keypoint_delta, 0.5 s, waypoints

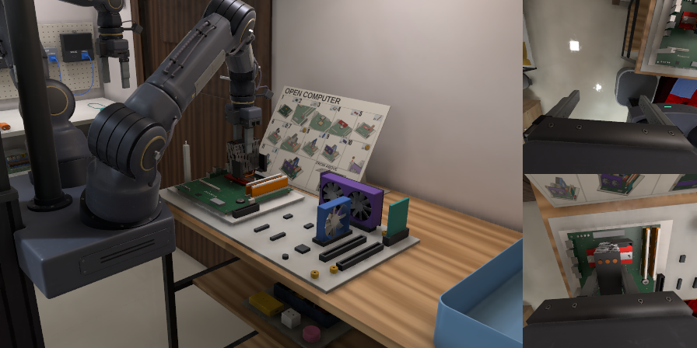R -51 416 1363, 0 100 0, 65 0 -76, 36. L -424 243 1452, 0 100 0, 67 0 -74, 110. Base. Camera 1315, 0 34 94, 100 0 0

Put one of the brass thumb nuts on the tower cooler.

R499488500493500510508500492 L500500500500500500500500500 B500500500
